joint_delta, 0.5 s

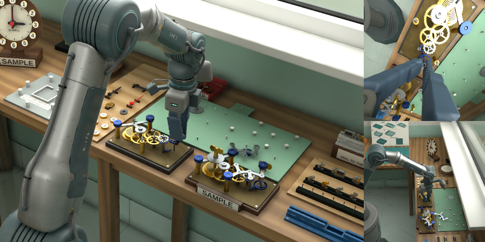R joints 9 25 100 0 55 81, 561 -81 53, 0 0 -100, 100 1 0, 6. Torso joints 25. Base. Camera -617 -439 934, 79 24 -56, 32 -95 5

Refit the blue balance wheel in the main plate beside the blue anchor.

R499515515500469501497 B500500500
